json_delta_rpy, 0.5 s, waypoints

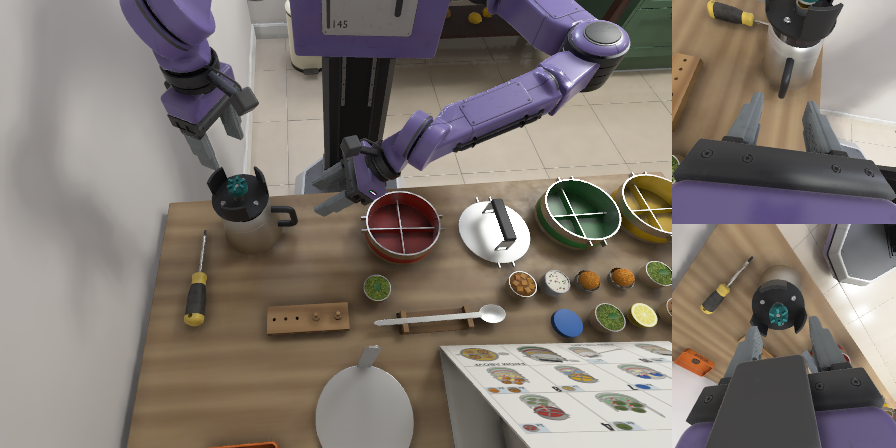R 507 -244 242, 1 0 -100, -91 41 -1, 60. L 514 -87 115, 9 -76 -64, -99 -12 -1, 50. Base. Camera 895 -59 674, -50 0 -87, -2 100 1

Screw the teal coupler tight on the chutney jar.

{"right": {"position": {"x": -9.3, "y": -3.7, "z": 9.8}, "rotation": {"roll": 0.0, "pitch": 0.2, "yaw": 0.0}}, "left": {"position": {"x": 0.2, "y": 0.4, "z": 1.0}, "rotation": {"roll": 0.0, "pitch": 0.3, "yaw": -0.2}}, "base": {"forward": 0.1, "left": 0.0, "turn_left": 0.0}}
